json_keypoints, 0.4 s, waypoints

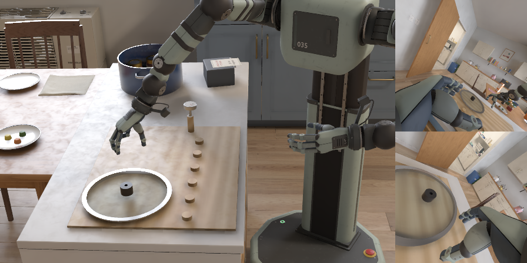R 577 -376 899, 0 0 -100, 86 -51 0, 71, tips 12 -2 105, 20 80 106, 5 81 105, -8 34 55. L 488 135 1052, -17 -98 -14, -99 17 0, 71, tips 13 2 104, 17 -81 106, 3 -81 106, -11 -82 102. Base. Camera 1677 671 1792, -71 -51 -49, -56 82 -5
{"right": {"points": [576.2, -376.3, 1019.3, 537.6, -353.1, 899.2, 615.7, -399.1, 899.5], "thumb": [12.3, -2.4, 104.6], "index": [19.9, 80.4, 105.6], "middle": [5.4, 81.3, 105.2], "ring": [-8.1, 33.5, 55.3]}, "left": {"points": [508.6, 252.5, 1068.9, 443.8, 143.2, 1052.0, 533.0, 127.7, 1052.4], "thumb": [12.7, 2.2, 104.4], "index": [17.3, -80.5, 105.7], "middle": [3.3, -81.3, 105.6], "ring": [-10.7, -81.6, 102.0]}, "base": [0.0, 0.0, 0.000]}

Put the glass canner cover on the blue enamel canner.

{"right": {"points": [681.7, -305.4, 996.3, 640.2, -289.2, 875.9, 724.9, -322.5, 876.7], "thumb": [12.5, -3.1, 104.7], "index": [20.0, 81.3, 105.6], "middle": [5.4, 81.1, 105.2], "ring": [-8.1, 33.5, 54.8]}, "left": {"points": [508.7, 252.4, 1069.1, 443.7, 143.1, 1052.1, 533.0, 127.6, 1052.6], "thumb": [12.7, 3.0, 104.4], "index": [17.3, -81.0, 105.5], "middle": [3.1, -81.6, 105.2], "ring": [-10.7, -82.3, 102.0]}, "base": [0.1, -0.1, 0.000]}
